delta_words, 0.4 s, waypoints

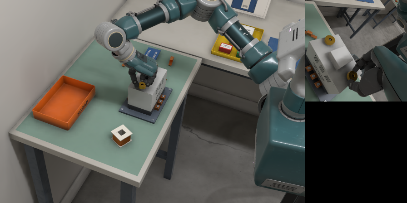R 27 850 925, -1 100 -1, 99 1 12, 10, tips 16 28 124, 16 62 124, 7 45 63, -10 43 56, -22 42 51. Base. Camera 977, 5 71 70, 100 -7 0

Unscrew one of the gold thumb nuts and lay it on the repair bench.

R right 1 cw 18 close 10t500502499i500499500m500500500r500500500l501500500 B500500500
